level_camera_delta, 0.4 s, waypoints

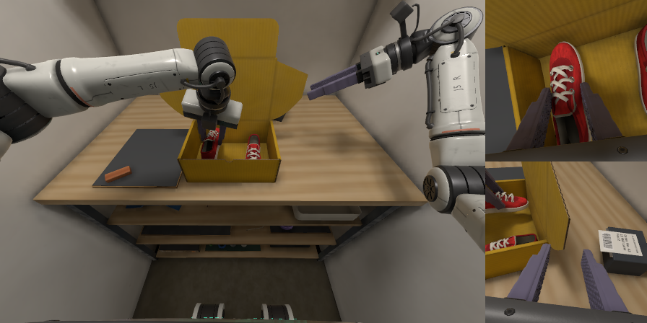R 214 204 487, -74 57 35, 43 0 90, 45. L -96 318 405, -19 90 38, 97 24 -8, 42. Base. Camera 1265, 0 72 69, 100 0 0

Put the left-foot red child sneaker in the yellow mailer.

R500500500 L500547500500500500520 B500500500
